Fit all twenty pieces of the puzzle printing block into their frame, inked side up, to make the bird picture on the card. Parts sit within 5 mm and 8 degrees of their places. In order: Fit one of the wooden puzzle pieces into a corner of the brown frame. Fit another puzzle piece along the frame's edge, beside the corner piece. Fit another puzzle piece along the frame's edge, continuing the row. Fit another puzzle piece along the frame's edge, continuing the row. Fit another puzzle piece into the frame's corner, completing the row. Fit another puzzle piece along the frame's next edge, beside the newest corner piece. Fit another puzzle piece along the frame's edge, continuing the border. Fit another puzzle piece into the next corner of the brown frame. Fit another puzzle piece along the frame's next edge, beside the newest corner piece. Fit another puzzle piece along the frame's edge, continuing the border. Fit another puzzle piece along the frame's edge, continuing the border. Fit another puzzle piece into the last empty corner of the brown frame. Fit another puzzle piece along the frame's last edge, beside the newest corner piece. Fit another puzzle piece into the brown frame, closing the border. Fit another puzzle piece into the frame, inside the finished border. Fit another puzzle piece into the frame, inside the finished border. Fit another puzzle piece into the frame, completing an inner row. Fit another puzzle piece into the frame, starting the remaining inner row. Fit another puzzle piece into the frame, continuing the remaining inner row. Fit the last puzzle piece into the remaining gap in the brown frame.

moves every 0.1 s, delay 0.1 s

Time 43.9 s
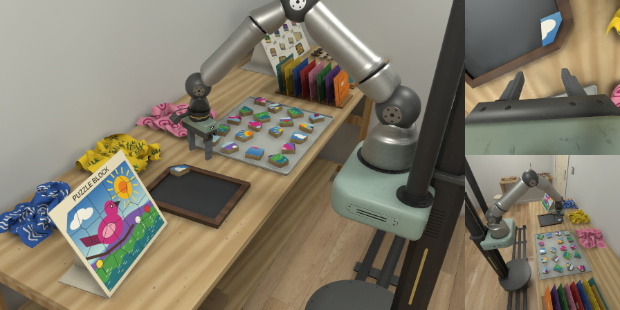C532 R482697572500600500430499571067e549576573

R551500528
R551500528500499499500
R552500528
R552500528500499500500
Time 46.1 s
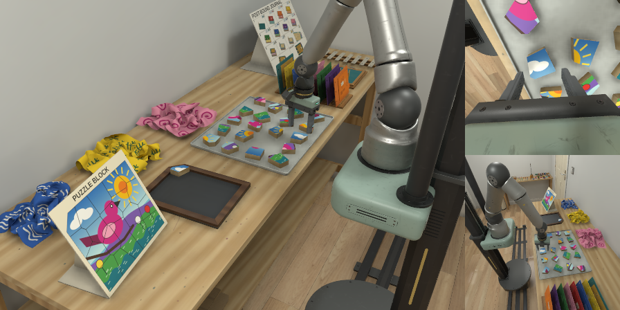C532 R561699616500600500426500567067e597561591

R500509500
R499512500
R500512500
R500509499
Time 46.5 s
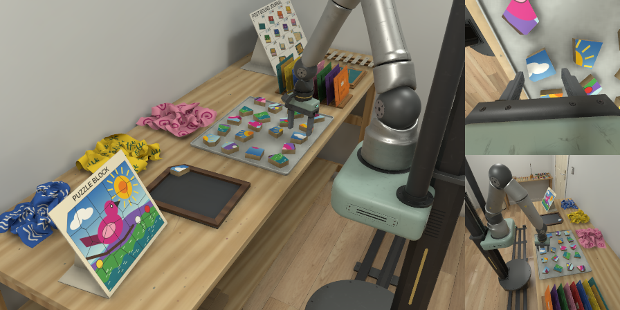C532 R561703616500600500426500567067e594564594

R500506500
hold
hold
hold
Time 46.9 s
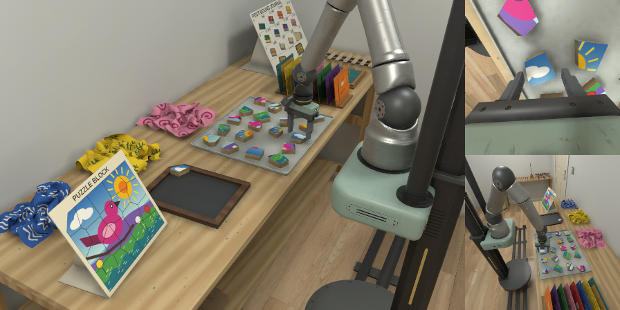C532 R561705616500600500426500567067e593565595

R500500500500500500482
hold
hold
hold
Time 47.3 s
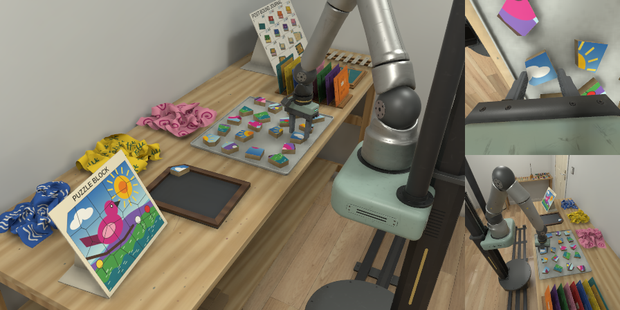C532 R561705616500600500426500567053e593565595

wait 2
R500496500
R500491499
R499483498500501501500
R496478497500504501500
